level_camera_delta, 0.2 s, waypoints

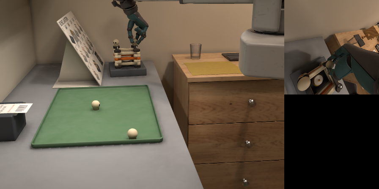R -40 295 1682, -20 97 -12, 79 24 56, 16, tips 9 31 121, 25 62 123, 5 62 123, -8 28 64, -17 31 56. Base. Camera 431, -1 31 95, 100 2 0

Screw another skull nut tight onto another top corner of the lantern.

R500499498499533500485t514528488i496482494m500485493r500500499l501500501 B500500500
